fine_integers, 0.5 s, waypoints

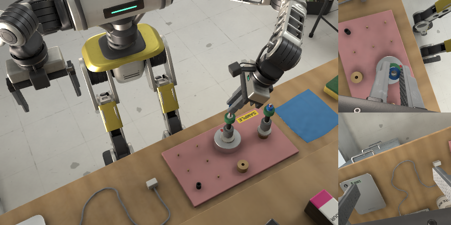R 368 -247 338, 0 0 -100, 0 100 0, 110. L 451 181 198, -19 -45 -87, -92 38 0, 16. Base. Camera 992 -152 970, -59 17 -79, 35 94 -6
36815,-24661,33804,23,31409,13,11000,45094,18059,19843,14975,-22403,3862,1617,0,0,0

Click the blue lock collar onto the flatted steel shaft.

36837,-24652,33795,22,31408,6,11000,44709,17912,19201,14955,-22376,3853,8,-7,-4,-1
